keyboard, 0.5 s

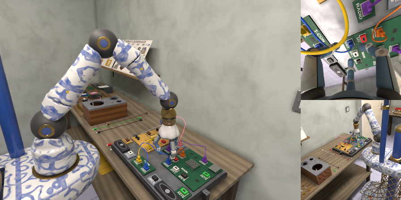R 95 478 650, 6 100 -2, 96 -6 -27, 52, tips 0 -39 146, 27 16 147, -27 16 147. Base. Camera 588, 1 33 95, 100 -2 0

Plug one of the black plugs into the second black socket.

> a18 r87 w15 q1
